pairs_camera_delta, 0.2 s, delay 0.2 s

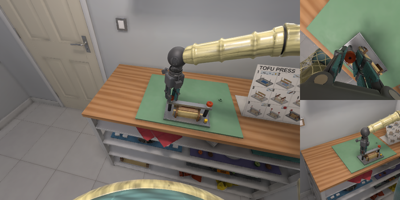R 118 -19 741, 0 71 70, 94 -24 25, 28. Base. Camera 640, 0 -72 -70

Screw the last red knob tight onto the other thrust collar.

position x=+0 y=-1 z=+0 rotation rx=+0.0 ry=+34.5 rz=+33.9 grip=-2 | base forward=+0 left=+0 turn_left=+0.0
